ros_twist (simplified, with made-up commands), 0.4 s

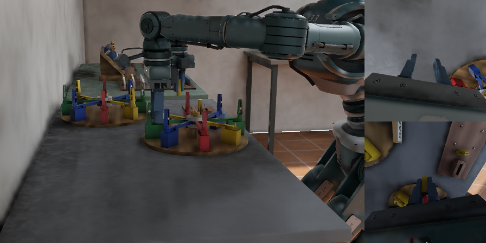R 506 -311 127, 0 -1 -100, -82 -58 1, 12. L 520 303 170, 1 0 -100, 24 -97 0, 40. Base. Camera 406 1376 427, 5 -97 -24, -100 -5 0

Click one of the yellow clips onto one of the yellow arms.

right_twist: {linear: {x: 0.078, y: 0.209, z: 0.000}, angular: {x: 0.02, y: -0.01, z: 0.53}}
right_gripper: {position: 0.000}
left_twist: {linear: {x: 0.000, y: 0.000, z: 0.000}, angular: {x: 0.00, y: 0.00, z: 0.00}}
left_gripper: {position: 0.040}
cmd_vel: {linear: {x: 0.000, y: 0.000}, angular: {z: 0.000}}
